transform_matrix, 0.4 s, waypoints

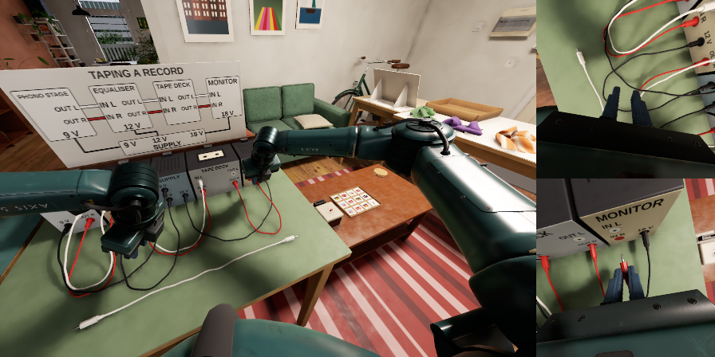R 604 -88 84, 42 9 -90, 19 -98 -1, 11. L 398 224 103, 12 41 -91, 95 -32 -1, 21. Base. Camera 113 -19 478, 77 -17 -62, -22 -98 0
right matrix: 0.887 0.195 0.419 0.604 0.172 -0.981 0.093 -0.088 0.429 -0.010 -0.903 0.084; gripper: 0.011
left matrix: 0.293 0.948 0.123 0.398 0.857 -0.317 0.406 0.224 0.424 -0.014 -0.906 0.103; gripper: 0.021
base: 0.000 0.000 0.000

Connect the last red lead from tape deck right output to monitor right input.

right matrix: 0.886 0.195 0.420 0.616 0.172 -0.981 0.093 -0.082 0.430 -0.010 -0.903 0.060; gripper: 0.000
left matrix: 0.037 0.999 0.006 0.347 0.903 -0.035 0.428 0.278 0.428 -0.011 -0.904 0.090
